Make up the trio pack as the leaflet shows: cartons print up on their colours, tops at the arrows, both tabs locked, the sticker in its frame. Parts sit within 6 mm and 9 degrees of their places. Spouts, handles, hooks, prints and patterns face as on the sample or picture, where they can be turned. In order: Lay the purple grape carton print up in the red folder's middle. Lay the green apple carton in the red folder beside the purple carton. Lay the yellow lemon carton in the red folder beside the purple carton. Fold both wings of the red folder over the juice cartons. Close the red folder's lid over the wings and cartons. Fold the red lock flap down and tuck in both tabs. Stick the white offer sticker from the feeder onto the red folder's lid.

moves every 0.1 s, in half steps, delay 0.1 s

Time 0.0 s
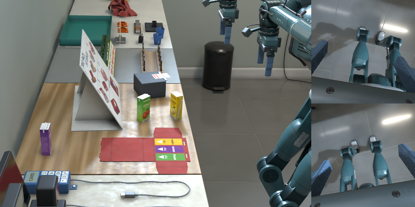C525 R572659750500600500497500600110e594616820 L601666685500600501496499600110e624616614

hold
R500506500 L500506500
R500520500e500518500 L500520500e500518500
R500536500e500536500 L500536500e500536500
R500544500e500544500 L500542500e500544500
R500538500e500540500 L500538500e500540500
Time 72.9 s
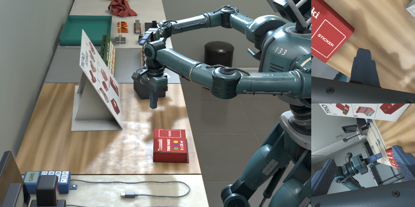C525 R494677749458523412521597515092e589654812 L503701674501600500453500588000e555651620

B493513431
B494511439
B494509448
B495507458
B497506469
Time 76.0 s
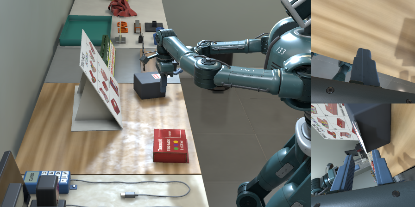C525 R524706781434522428524597508030e633683806 L512701706500600500481500598000e545651638

R498498501
R498496501
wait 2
R500500500
R500500500500500500486
R498502494
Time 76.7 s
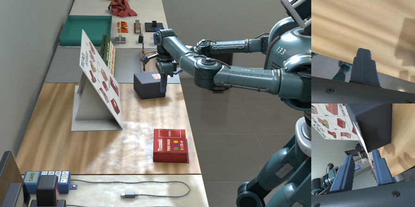C525 R524706781434522428524597508030e633683806 L512701706500600500481500598000e545651638

R493504488e496512495
R486506478502500499500e492522489
R481508471e487530485
R479510468e481532481
R476510471e480528483
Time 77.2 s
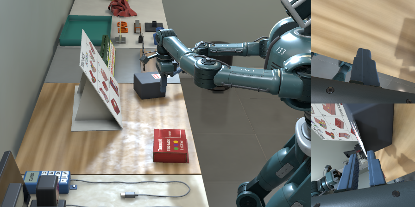C525 R521708776434523428525596509016e631687804 L512701706500600500481500598000e545651638

R478506477
R485506483
R492502493
R498502497
hold
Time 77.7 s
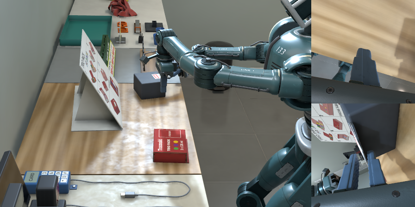C525 R517709772434523429525596509016e627691801 L512701706500600500481500598000e545651638

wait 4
R501502502
hold
hold
R500500500500500500497
hold
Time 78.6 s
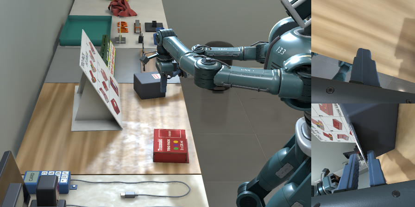C525 R517709772434523429525596509014e627691801 L512701706500600500481500598000e545651638

R500500500500500500497
hold
R500500500500500500497
hold
R500500500500500500497
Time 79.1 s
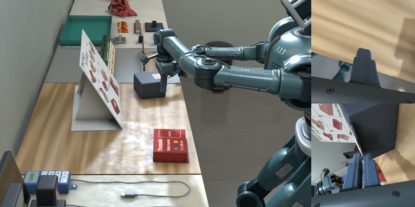C525 R517709772434523429525596509005e627691801 L512701706500600500481500598000e545651638

hold
R502506499
R503502500 L503496488500498500500
R508498501 L507488470500494500500
R516490505 L515476442500488500500
